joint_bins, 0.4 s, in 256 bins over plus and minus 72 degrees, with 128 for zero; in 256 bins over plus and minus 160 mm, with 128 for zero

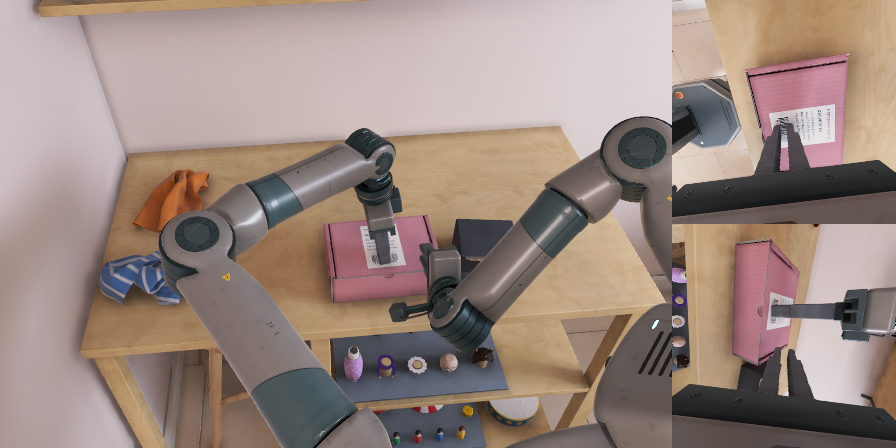R joints 114 -7 -115 121 -132 99 44, 587 93 934, 90 -4 -43, 43 0 90, 12. L joints 104 36 -100 95 105 -80 -32, 637 165 889, 1 -14 -99, 100 1 0, 12. Torso joints 561. Base. Camera -142 328 1768, 70 -6 -71, -10 -99 -1

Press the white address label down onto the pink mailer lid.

128 128 128 128 128 128 128 25 130 128 130 127 130 125 128 24 128 128 128 128
